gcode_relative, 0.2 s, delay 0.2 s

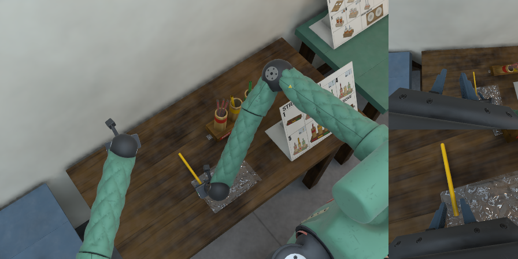R 608 142 25, 54 -4 -84, -6 -100 0, 32. L 772 380 444, 52 -17 -84, -31 -95 0, 32. Base. Camera 27 617 1876, 39 -29 -87, -60 -80 0

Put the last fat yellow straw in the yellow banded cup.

G4 P0
